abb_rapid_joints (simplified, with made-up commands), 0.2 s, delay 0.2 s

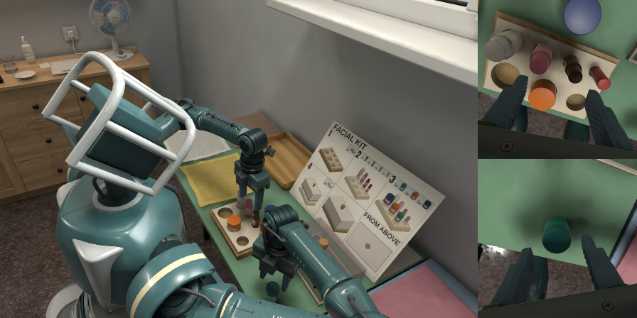R joints 108 58 -104 138 -82 84 -121, 301 -194 81, 0 0 -100, 34 -94 0, 51. L joints 97 22 -85 105 98 -96 83, 397 35 127, -1 0 -100, 0 -100 0, 63. Torso joints 252. Base. Camera -69 -556 823, 47 66 -59, 82 -58 1
T_ROB_R: MoveAbsJ [108.1,58.1,-104.0,138.2,-82.4,84.1,-121.2], v10, fine, tool0;
T_ROB_R: g_MoveTo 51.4;
T_ROB_L: MoveAbsJ [96.7,22.3,-85.0,104.7,98.2,-95.8,83.0], v10, fine, tool0;
T_ROB_L: g_MoveTo 62.9;
Set_torso [251.7];
Set_base [0.0,0.0,0.0];

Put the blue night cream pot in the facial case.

T_ROB_R: MoveAbsJ [108.0,58.1,-104.1,138.2,-82.5,84.0,-121.1], v10, fine, tool0;
T_ROB_L: MoveAbsJ [95.2,16.4,-88.0,87.3,94.9,-94.0,79.3], v400, fine, tool0;
Set_base [-0.1,0.0,0.0];
